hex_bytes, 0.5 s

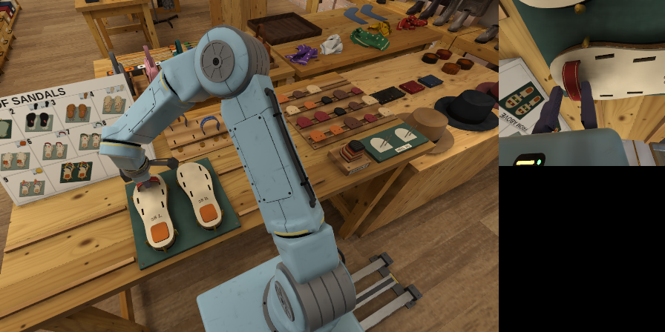R -303 574 415, -7 99 14, 43 16 -89, 30. Base. Camera 626, 0 77 64, 100 0 0

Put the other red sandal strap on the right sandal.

807815720800800800969800800800
